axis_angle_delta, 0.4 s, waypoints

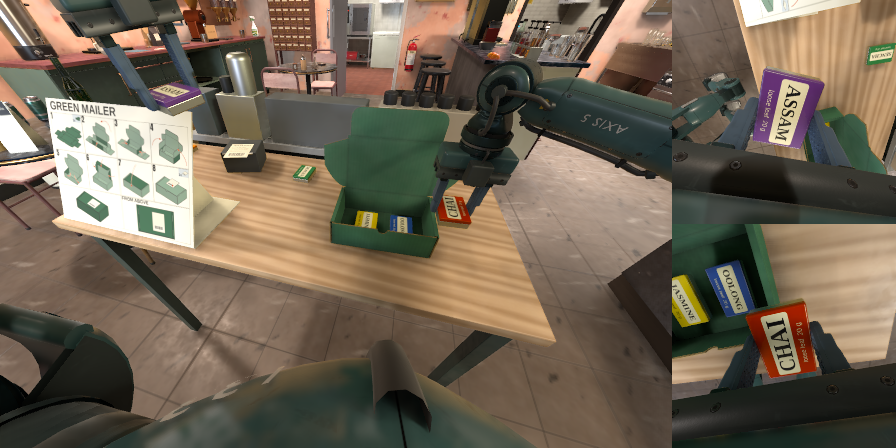R 497 -140 131, 0 2 -100, -1 -100 -2, 54. L 428 329 327, 11 -6 -99, 89 -44 13, 54. Base. Head 11 43. Camera 109 16 410, 72 15 -68, 20 -98 0

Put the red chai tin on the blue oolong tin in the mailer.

right position: 3.5 7.4 -1.8; rotation: 0.00 0.00 -1.00 0.5; gripper: 4.9
left position: 2.6 -5.7 -7.6; rotation: 0.12 0.10 -0.99 17.5; gripper: 4.9
base: 0.0 0.0 0.0
